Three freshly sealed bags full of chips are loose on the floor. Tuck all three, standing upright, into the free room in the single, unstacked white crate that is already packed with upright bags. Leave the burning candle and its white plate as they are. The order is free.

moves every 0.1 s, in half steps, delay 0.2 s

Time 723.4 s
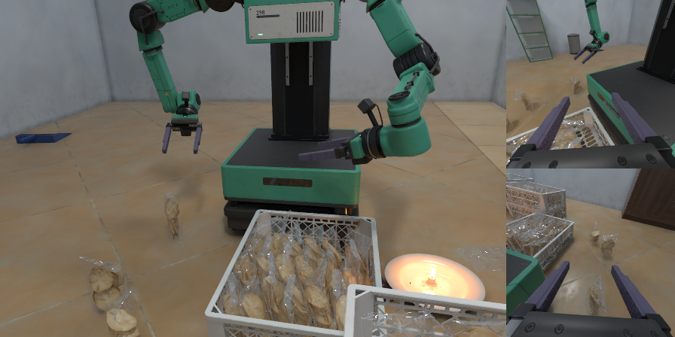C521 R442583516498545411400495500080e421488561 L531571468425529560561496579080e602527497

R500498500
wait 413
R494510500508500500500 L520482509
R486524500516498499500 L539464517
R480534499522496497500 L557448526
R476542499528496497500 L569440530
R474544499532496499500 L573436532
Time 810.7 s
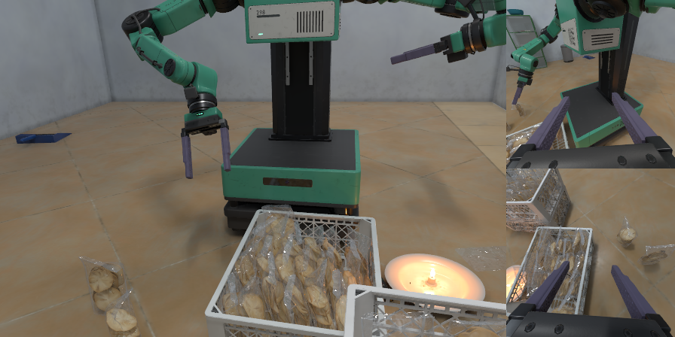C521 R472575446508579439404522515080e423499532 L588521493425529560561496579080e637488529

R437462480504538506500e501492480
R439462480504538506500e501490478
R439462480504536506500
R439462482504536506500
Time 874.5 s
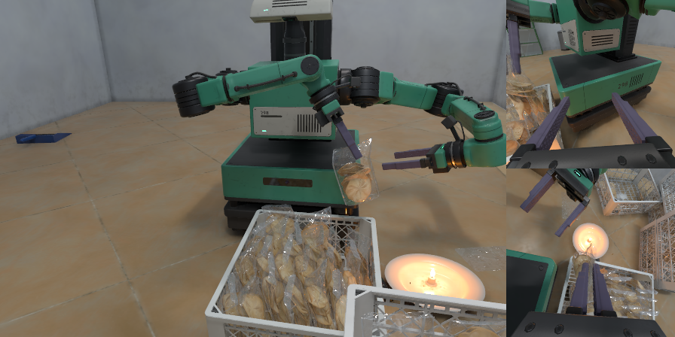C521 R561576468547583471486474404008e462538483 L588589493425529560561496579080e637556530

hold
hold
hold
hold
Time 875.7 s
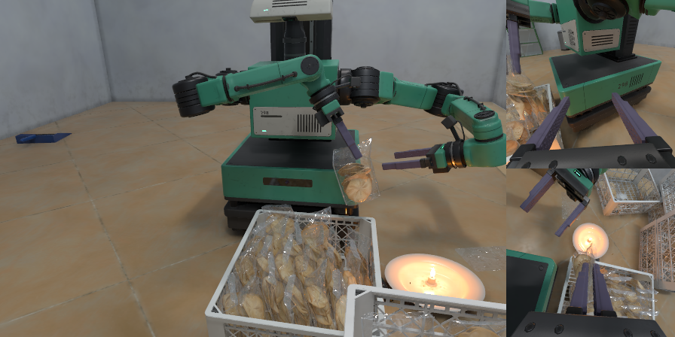C521 R561576468547583471486474404008e462538483 L588589493425529560561496579080e637556530

hold
hold
hold
hold
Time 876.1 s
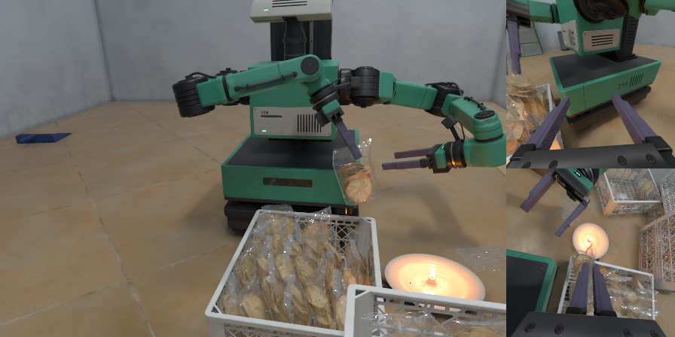C521 R561576468547583471486474404007e462538483 L588589493425529560561496579080e637556530

hold
hold
hold
hold
hold
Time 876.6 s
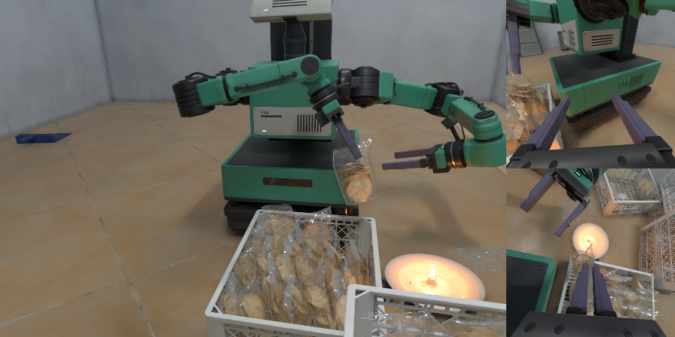C521 R561576468547583471486474404007e462538483 L588589493425529560561496579080e637556530

hold
hold
hold
hold
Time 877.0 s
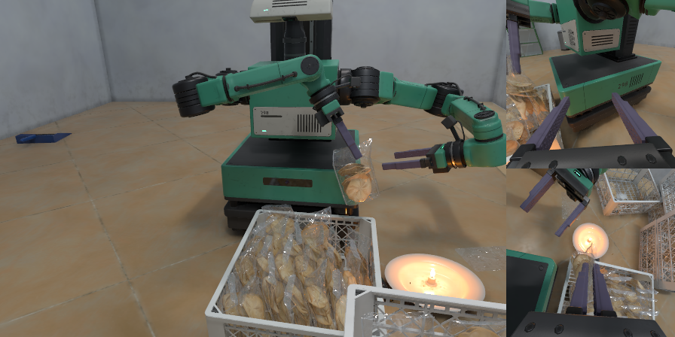C521 R561576468547583471486474404008e462538483 L588589493425529560561496579080e637556530

hold
hold
hold
hold
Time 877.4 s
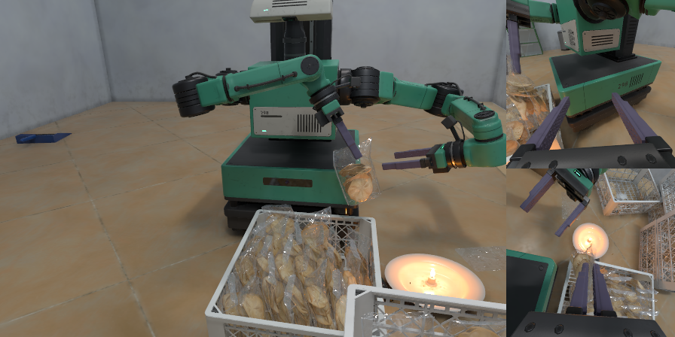C521 R561576468547583471486474404008e462538483 L588589493425529560561496579080e637556530

hold
hold
hold
hold
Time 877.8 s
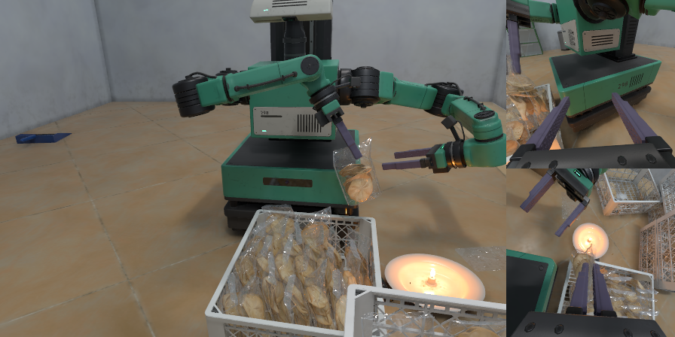C521 R561576468547583471486474404008e462538483 L588589493425529560561496579080e637556530

hold
hold
hold
hold
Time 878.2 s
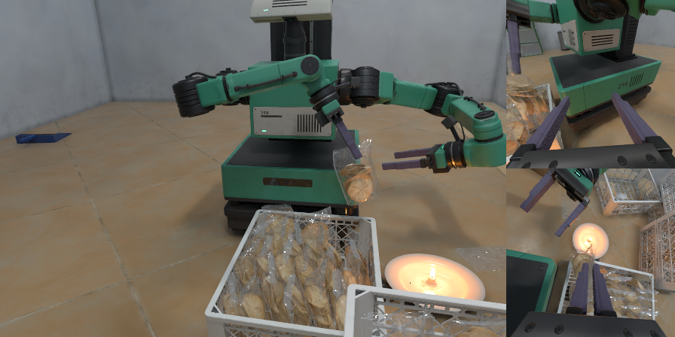C521 R561576468547583471486474404008e462538483 L588589493425529560561496579080e637556530

hold
hold
hold
hold
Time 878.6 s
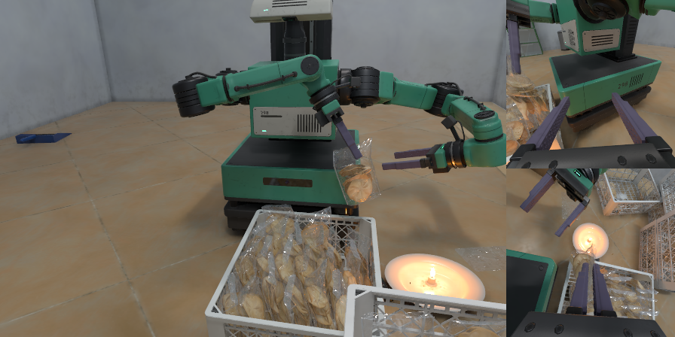C521 R561576468547583471486474404007e462538483 L588589493425529560561496579080e637556530

hold
hold
hold
hold
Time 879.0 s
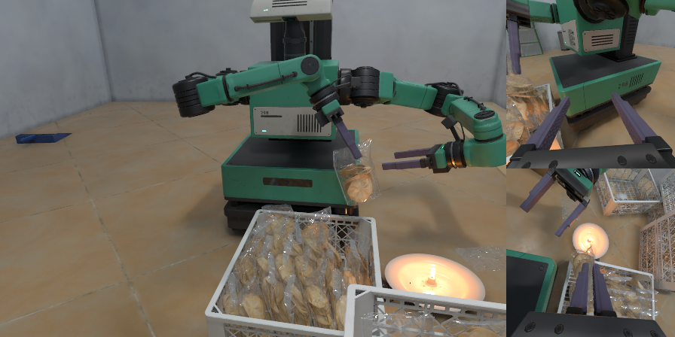C521 R561576468547583471486474404007e462538483 L588589493425529560561496579080e637556530

hold
hold
hold
hold
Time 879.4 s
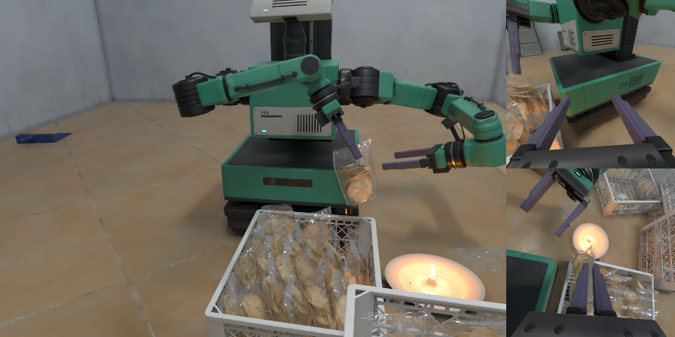C521 R561576468547583471486474404007e462538483 L588589493425529560561496579080e637556530

hold
hold
hold
hold
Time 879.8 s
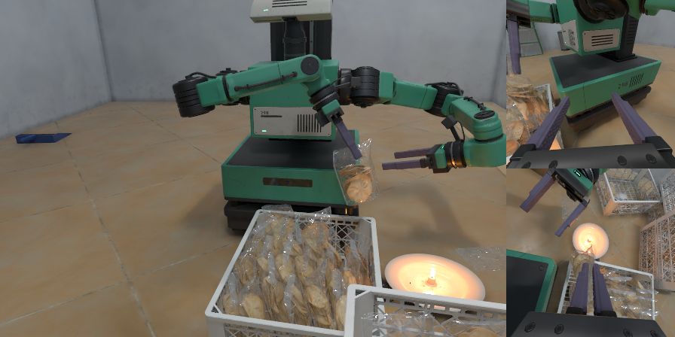C521 R561576468547583471486474404007e462538483 L588589493425529560561496579080e637556530

hold
hold
hold
hold
hold
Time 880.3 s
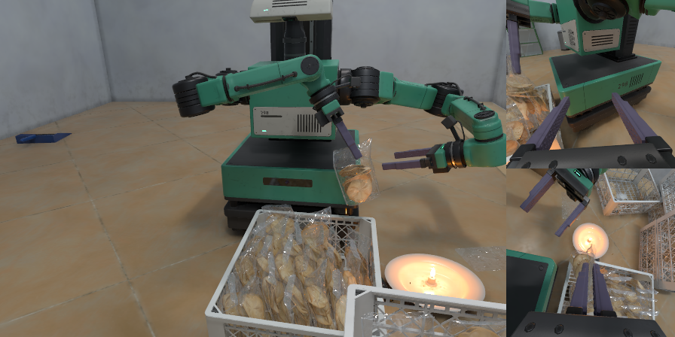C521 R561576468547583471486474404007e462538483 L588589493425529560561496579080e637556530

hold
hold
hold
hold
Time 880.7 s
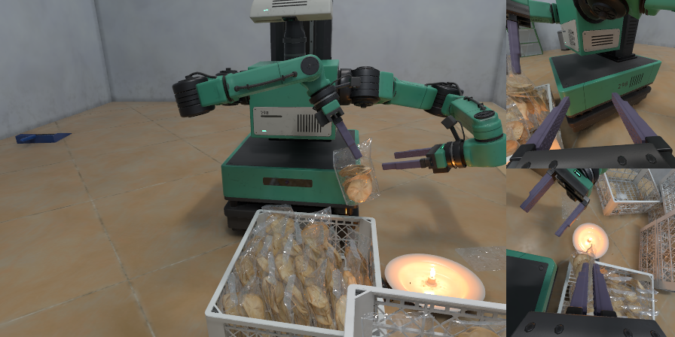C521 R561576468547583471486474404007e462538483 L588589493425529560561496579080e637556530

hold
hold
hold
hold
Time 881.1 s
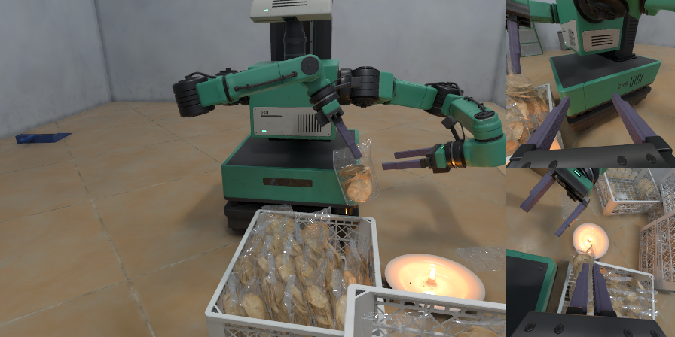C521 R561576468547583471486474404007e462538483 L588589493425529560561496579080e637556530

hold
hold
hold
hold
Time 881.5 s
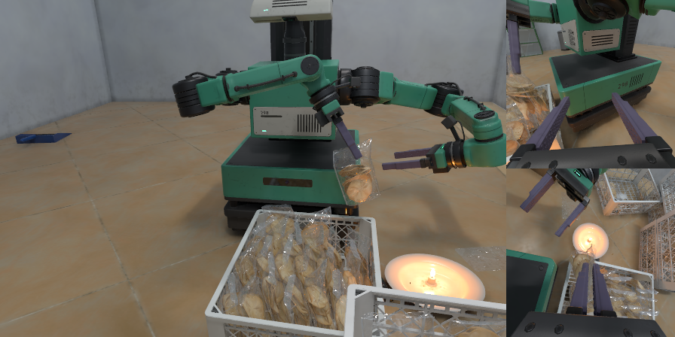C521 R561576468547583471486474404007e462538483 L588589493425529560561496579080e637556530

hold
hold
hold
hold
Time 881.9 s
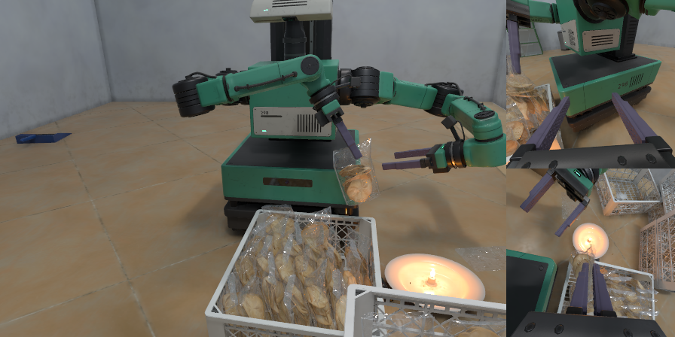C521 R561576468547583471486474404007e462538483 L588589493425529560561496579080e637556530

hold
hold
hold
hold
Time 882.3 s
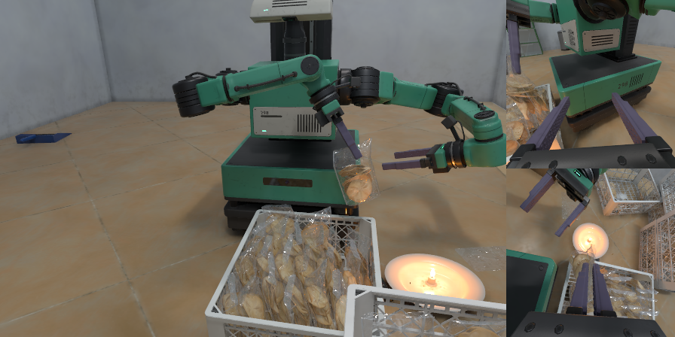C521 R561576468547583471486474404007e462538483 L588589493425529560561496579080e637556530

hold
hold
hold
hold
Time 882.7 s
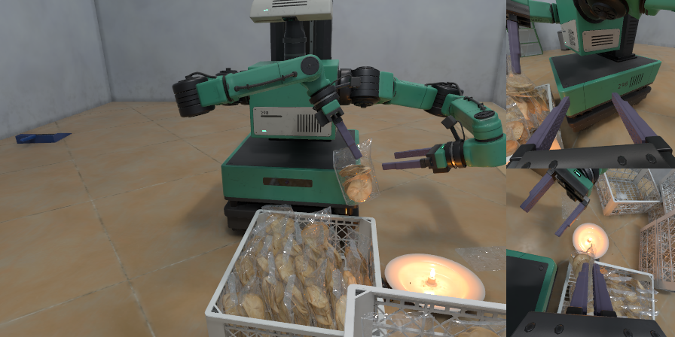C521 R561576468547583471486474404007e462538483 L588589493425529560561496579080e637556530

hold
hold
hold
hold
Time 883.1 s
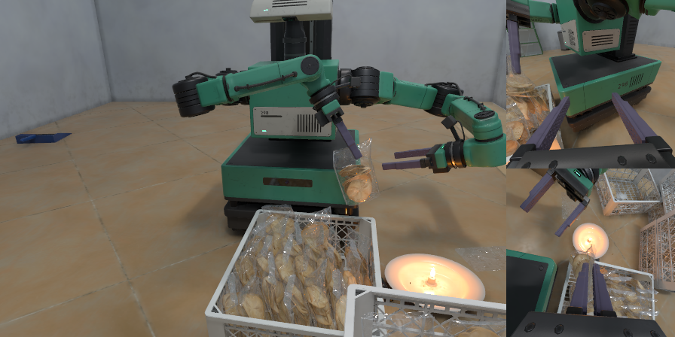C521 R561576468547583471486474404007e462538483 L588589493425529560561496579080e637556530

hold
hold
hold
hold
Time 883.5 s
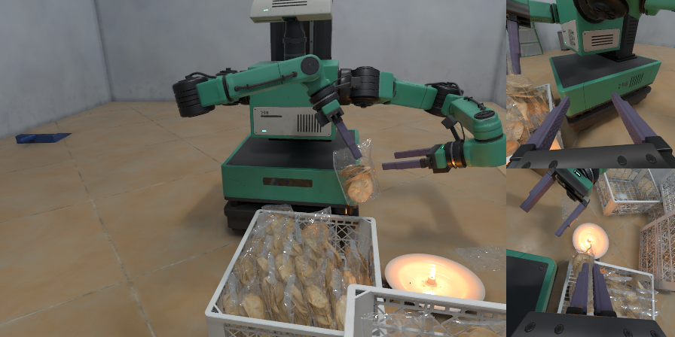C521 R561576468547583471486474404007e462538483 L588589493425529560561496579080e637556530

hold
hold
hold
hold
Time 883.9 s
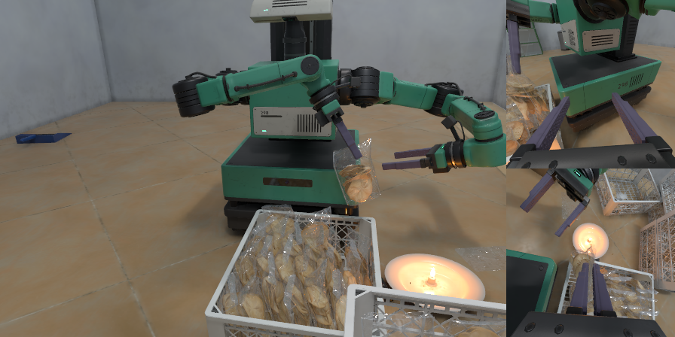C521 R561576468547583471486474404007e462538483 L588589493425529560561496579080e637556530

hold
hold
hold
hold
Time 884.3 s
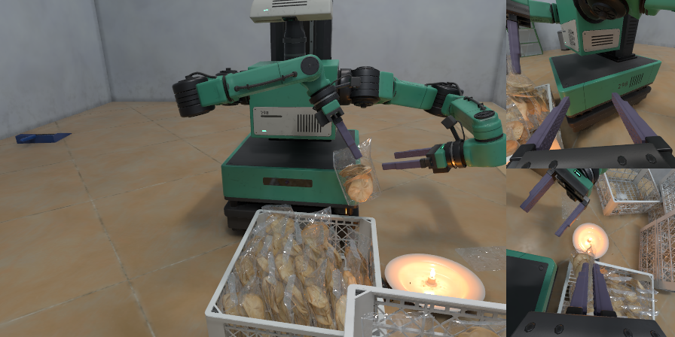C521 R561576468547583471486474404007e462538483 L588589493425529560561496579080e637556530

hold
hold
hold
hold
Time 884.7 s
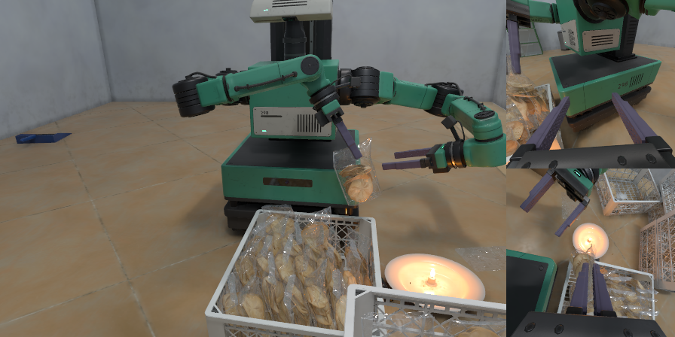C521 R561576468547583471486474404007e462538483 L588589493425529560561496579080e637556530

hold
hold
hold
hold
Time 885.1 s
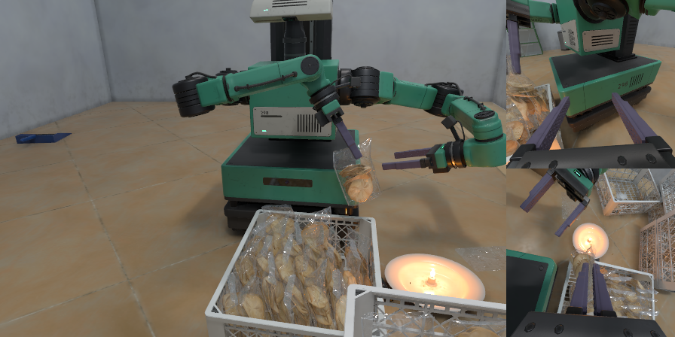C521 R561576468547583471486474404007e462538483 L588589493425529560561496579080e637556530

hold
hold
hold
hold
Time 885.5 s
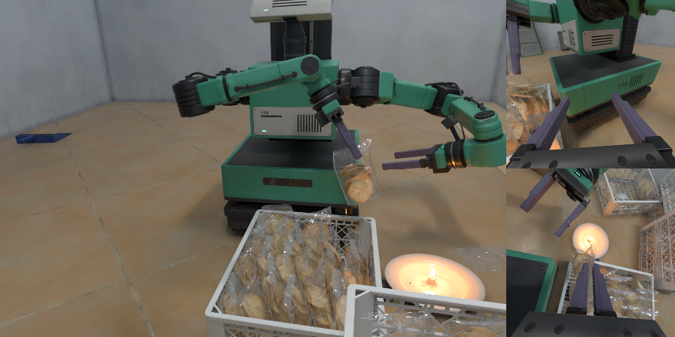C521 R561576468547583471486474404007e462538483 L588589493425529560561496579080e637556530

hold
hold
hold
hold
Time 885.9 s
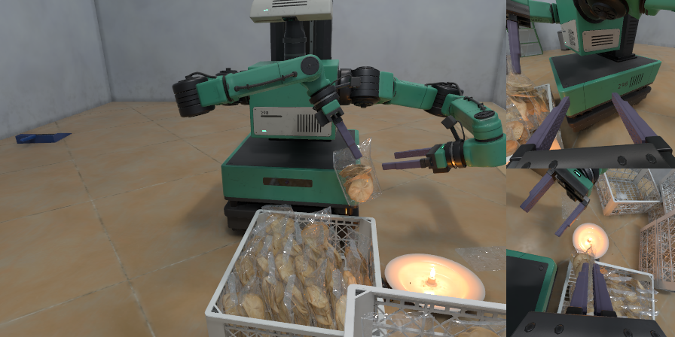C521 R561576468547583471486474404007e462538483 L588589493425529560561496579080e637556530

hold
hold
hold
hold
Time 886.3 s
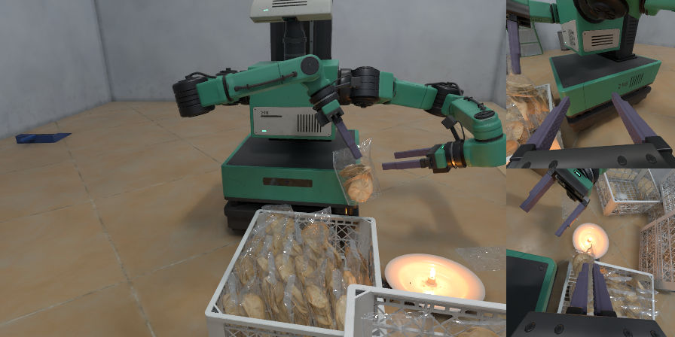C521 R561576468547583471486474404007e462538483 L588589493425529560561496579080e637556530

hold
hold
hold
hold
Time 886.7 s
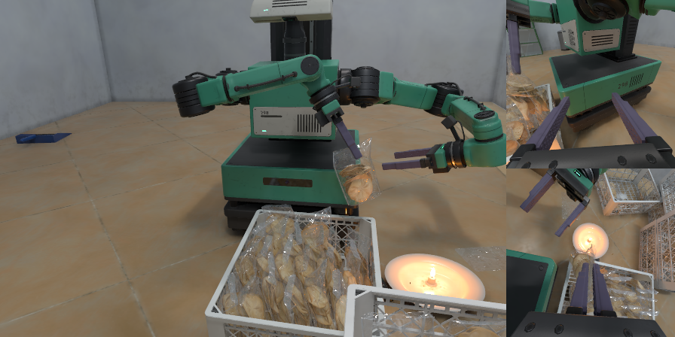C521 R561576468547583471486474404007e462538483 L588589493425529560561496579080e637556530

hold
hold
hold
hold
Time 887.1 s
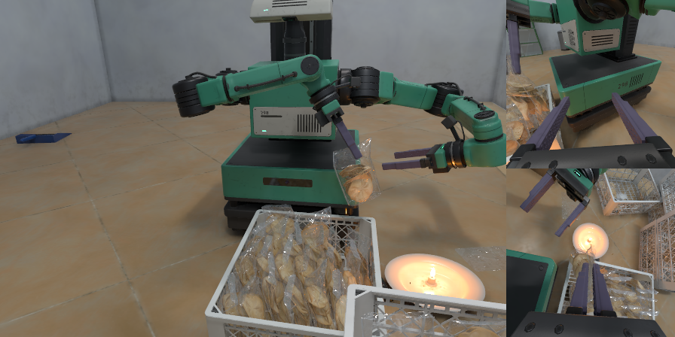C521 R561576468547583471486474404007e462538483 L588589493425529560561496579080e637556530

hold
hold
hold
hold
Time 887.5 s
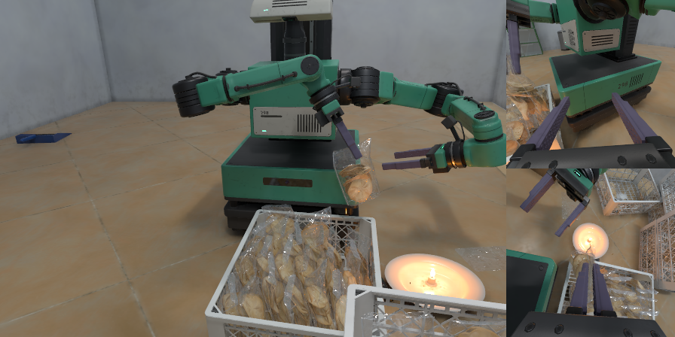C521 R561576468547583471486474404007e462538483 L588589493425529560561496579080e637556530

hold
hold
hold
hold
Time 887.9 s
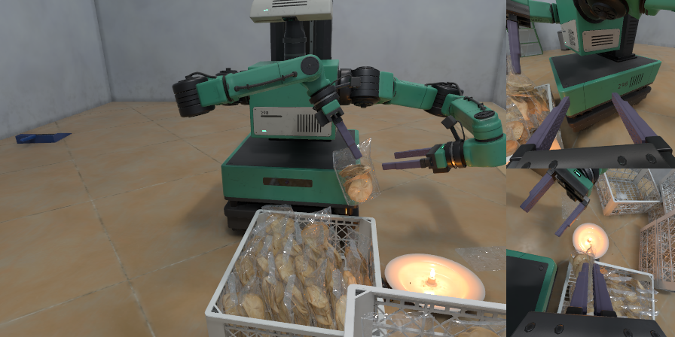C521 R561576468547583471486474404007e462538483 L588589493425529560561496579080e637556530

hold
hold
hold
hold
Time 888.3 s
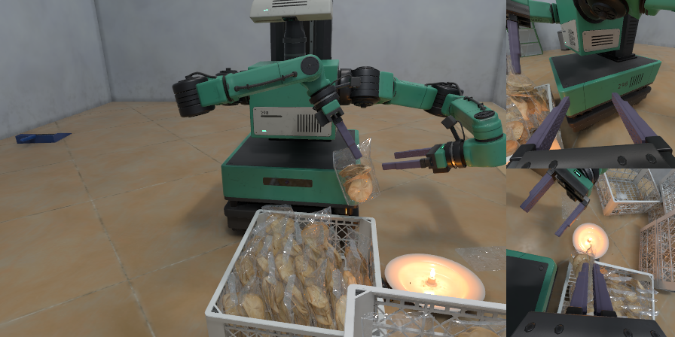C521 R561576468547583471486474404007e462538483 L588589493425529560561496579080e637556530

hold
hold
hold
hold
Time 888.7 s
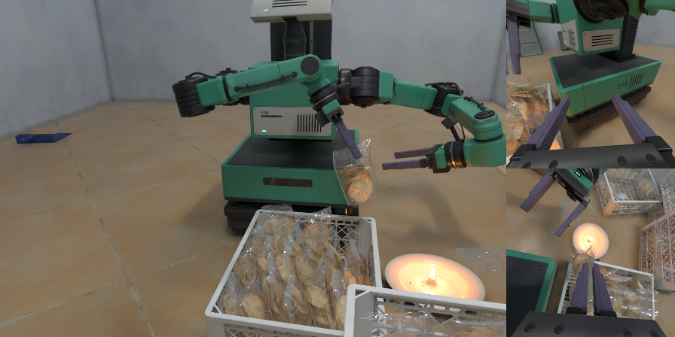C521 R561576468547583471486474404007e462538483 L588589493425529560561496579080e637556530

hold
hold
hold
hold
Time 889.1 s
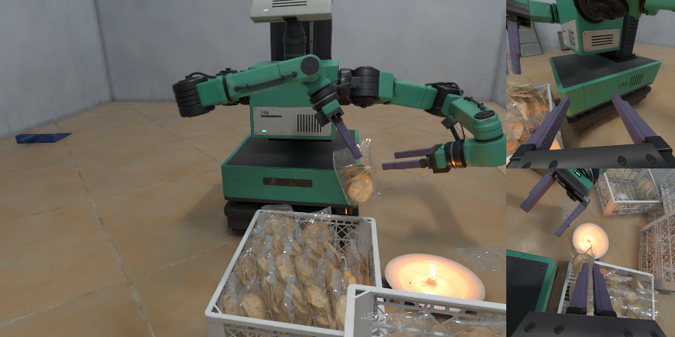C521 R561576468547583471486474404007e462538483 L588589493425529560561496579080e637556530

hold
hold
hold
hold
hold
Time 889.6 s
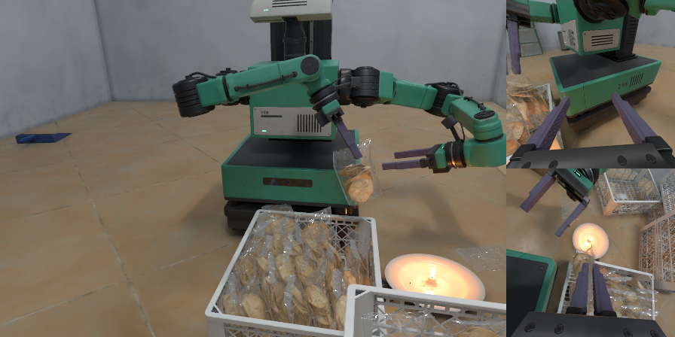C521 R561576468547583471486474404007e462538483 L588589493425529560561496579080e637556530

hold
hold
hold
hold
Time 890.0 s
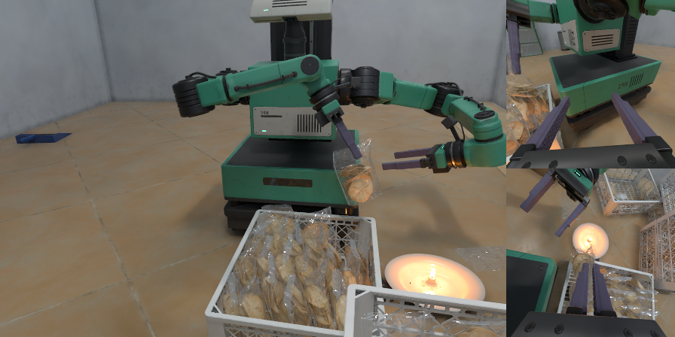C521 R561576468547583471486474404007e462538483 L588589493425529560561496579080e637556530

hold
hold
hold
hold
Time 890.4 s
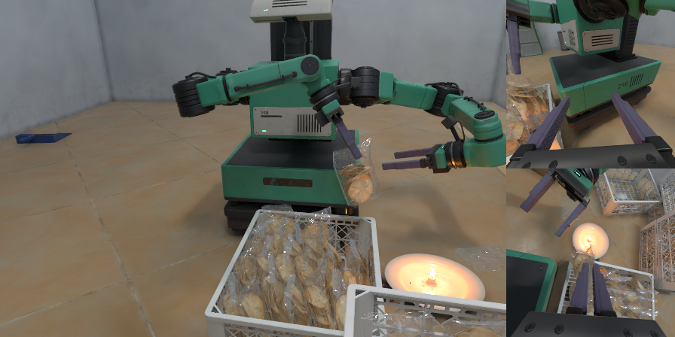C521 R561576468547583471486474404007e462538483 L588589493425529560561496579080e637556530

hold
hold
hold
hold
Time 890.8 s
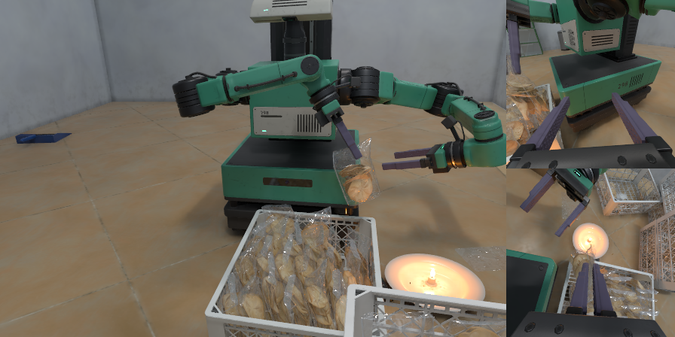C521 R561576468547583471486474404007e462538483 L588589493425529560561496579080e637556530

hold
hold
hold
hold
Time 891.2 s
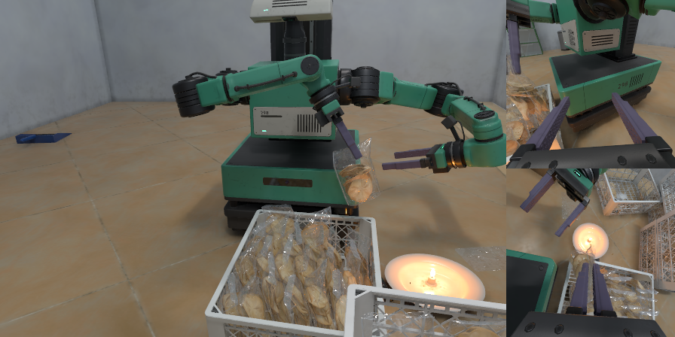C521 R561576468547583471486474404007e462538483 L588589493425529560561496579080e637556530

hold
hold
hold
hold
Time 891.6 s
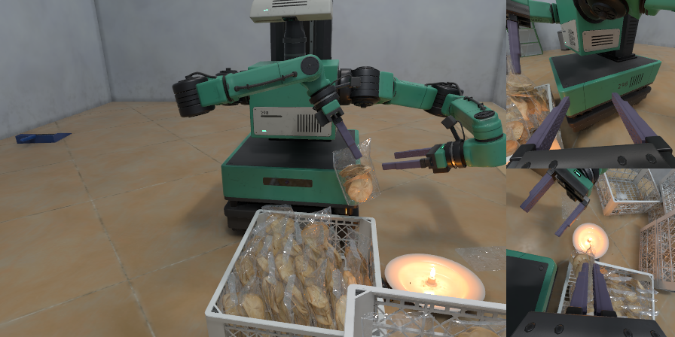C521 R561576468547583471486474404007e462538483 L588589493425529560561496579080e637556530

hold
hold
hold
hold
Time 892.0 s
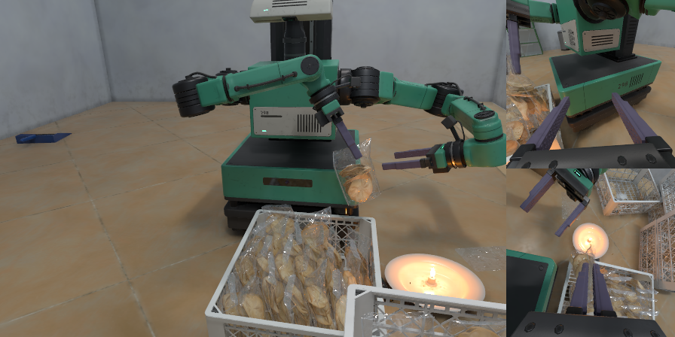C521 R561576468547583471486474404007e462538483 L588589493425529560561496579080e637556530

hold
hold
hold
hold
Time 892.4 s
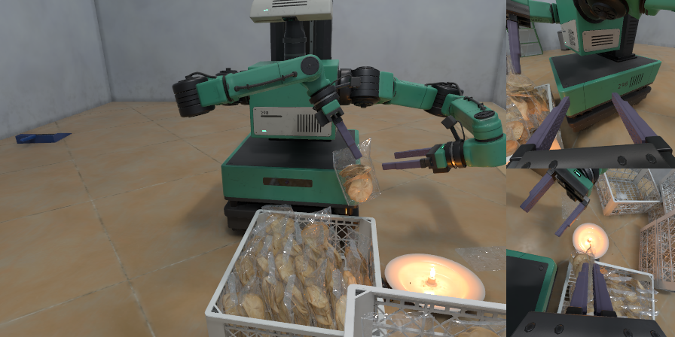C521 R561576468547583471486474404007e462538483 L588589493425529560561496579080e637556530

hold
hold
hold
hold
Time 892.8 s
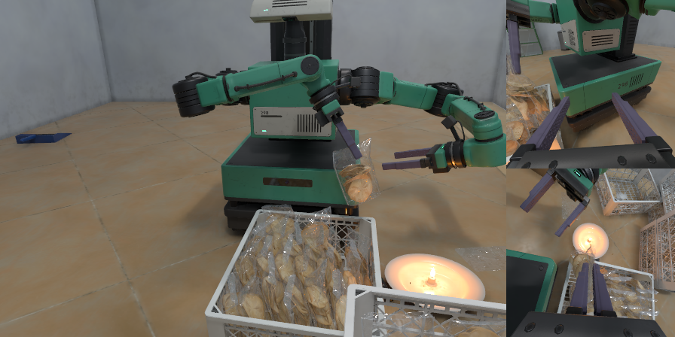C521 R561576468547583471486474404007e462538483 L588589493425529560561496579080e637556530

hold
hold
hold
hold
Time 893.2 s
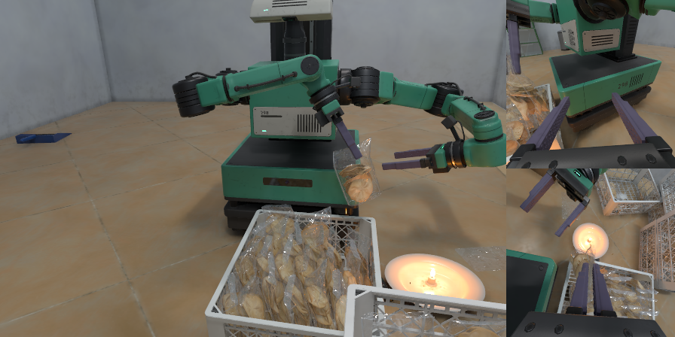C521 R561576468547583471486474404007e462538483 L588589493425529560561496579080e637556530

hold
hold
hold
hold
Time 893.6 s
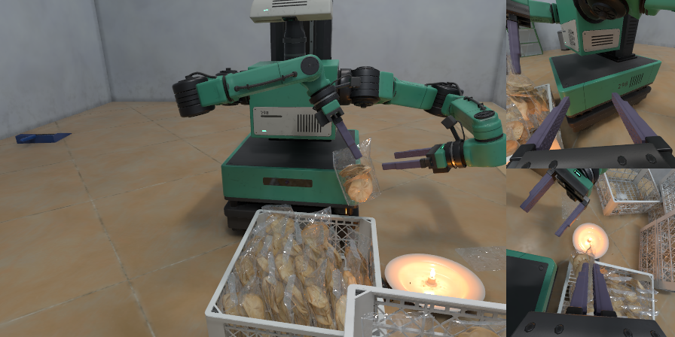C521 R561576468547583471486474404007e462538483 L588589493425529560561496579080e637556530

hold
hold
hold
hold
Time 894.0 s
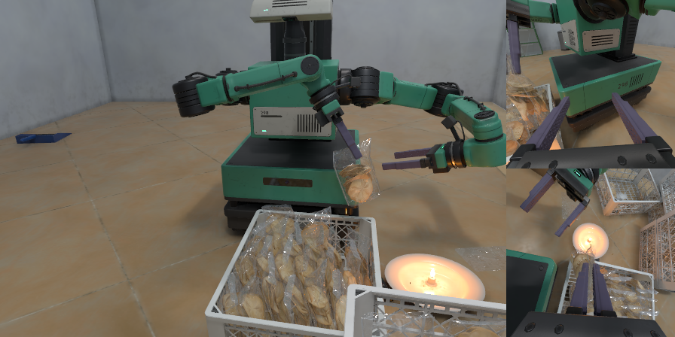C521 R561576468547583471486474404007e462538483 L588589493425529560561496579080e637556530

hold
hold
hold
hold
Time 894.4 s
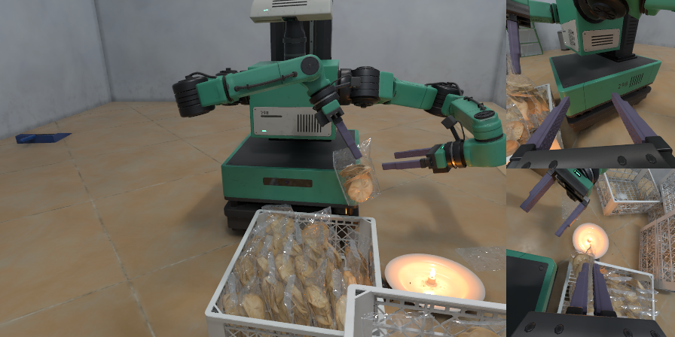C521 R561576468547583471486474404007e462538483 L588589493425529560561496579080e637556530

hold
hold
hold
hold
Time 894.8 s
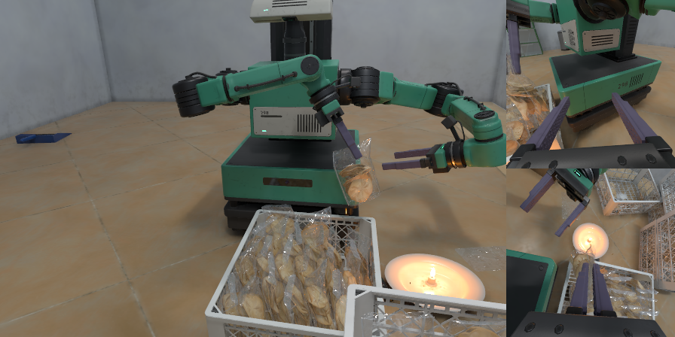C521 R561576468547583471486474404007e462538483 L588589493425529560561496579080e637556530

hold
hold
hold
hold
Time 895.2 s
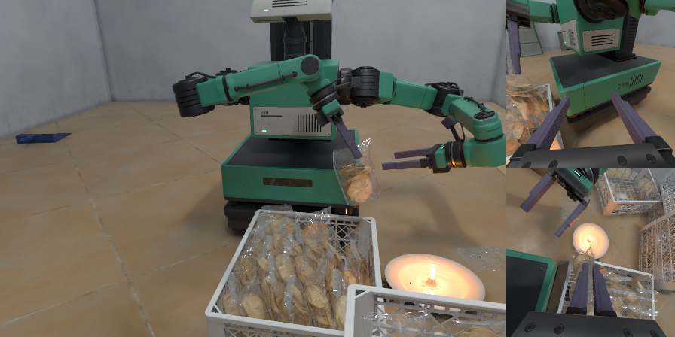C521 R561576468547583471486474404007e462538483 L588589493425529560561496579080e637556530

R498498500500502502500
R498502496500506508500
R496506494502510514500
R494510490503514520500
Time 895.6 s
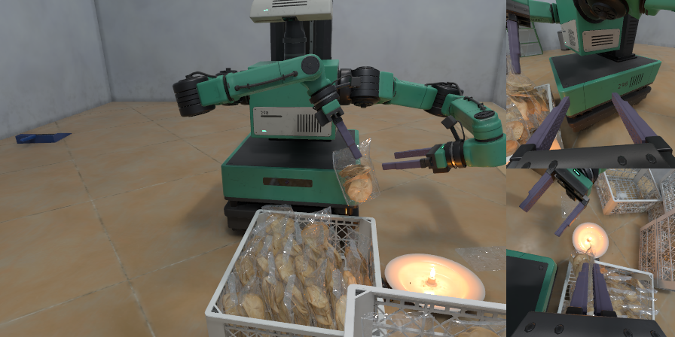C521 R561576467545584470485474405007e462537483 L588589493425529560561496579080e637556530

R492512488505518526500
R492518488507518526500
R494526488505516522500
R496536492504510514500
